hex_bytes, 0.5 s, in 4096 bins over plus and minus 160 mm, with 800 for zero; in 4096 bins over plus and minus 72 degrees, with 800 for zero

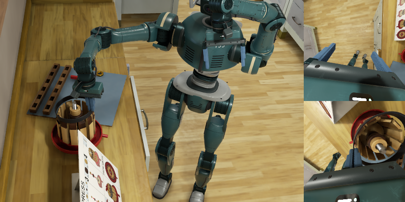R -171 1074 1134, 10 99 -2, -98 10 19, 3. L 306 766 1062, 21 94 -27, -96 26 14, 110. Base. Camera 2239, 5 67 74, 100 -7 0

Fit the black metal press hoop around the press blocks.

7FD81691B800800800FFF800800800800800800000800800800
